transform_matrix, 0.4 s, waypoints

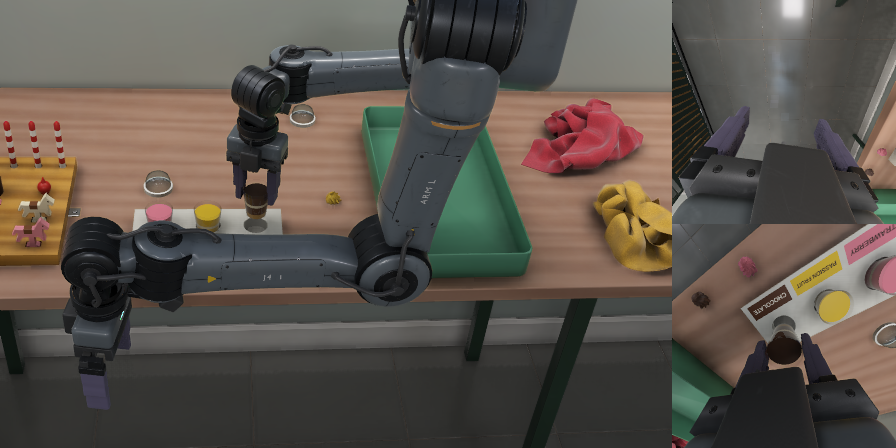R 311 -144 103, 0 0 -100, 99 -17 0, 48. L 438 336 160, 0 0 -100, 0 -100 0, 94. Base. Camera 135 1137 1132, 2 -76 -64, -99 -8 7
right matrix: 0.171 0.985 -0.002 0.311 0.985 -0.171 0.001 -0.144 0.000 -0.002 -1.000 0.103; gripper: 0.048
left matrix: 1.000 0.000 0.000 0.438 0.000 -1.000 0.000 0.336 0.000 0.000 -1.000 0.160; gripper: 0.094
base: 0.000 0.000 0.000

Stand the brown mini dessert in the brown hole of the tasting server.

right matrix: 0.171 0.985 0.000 0.311 0.985 -0.171 0.002 -0.142 0.002 0.000 -1.000 0.089; gripper: 0.047
